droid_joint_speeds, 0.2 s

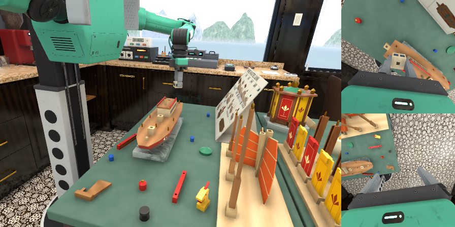R joints 142 84 -124 112 101 -104 28, 443 -495 1219, 0 0 -100, 0 -100 0, 110. L joints 80 48 -97 133 -105 84 -64, 397 168 993, 1 0 -100, 50 -87 0, 35. Torso joints 733. Base. Camera 586 -742 1200, -22 91 -36, 97 25 4

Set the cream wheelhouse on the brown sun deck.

[0.00, 0.00, 0.00, 0.00, 0.00, 0.00, 0.00, 0.00, 0.17, -0.72, 0.10, -0.08, 0.24, 0.17, -0.24, 1.00, 0.000, 0.000, 0.000, 0.00]
